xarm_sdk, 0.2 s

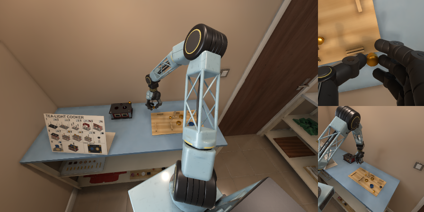R 690 -140 1023, 1 0 -100, 64 77 1, 19, tips 0 -20 175, 30 14 176, 0 23 179, -30 15 177. Base. Camera 12 165 1757, 63 -33 -70, -46 -89 0
arm.set_servo_cartesian([689.8, -139.6, 1022.9, 179.5, 0.2, 140.4])
arm.set_gripper_position(107)
arm.move_thumb(0.0, -19.6, 174.8)
arm.move_index(30.3, 14.4, 176.4)
arm.move_middle(0.0, 22.8, 178.9)
arm.move_ring(-30.3, 14.9, 176.9)
base.move(0.0, 0.0, 0.0)

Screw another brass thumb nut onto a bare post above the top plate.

arm.set_servo_cartesian([725.2, -96.5, 1028.8, 179.0, 0.2, 157.9])
arm.set_gripper_position(26)
arm.move_thumb(0.0, -14.1, 172.6)
arm.move_index(30.3, 14.1, 176.6)
arm.move_middle(0.0, 12.1, 175.8)
arm.move_ring(-30.3, 15.1, 176.9)
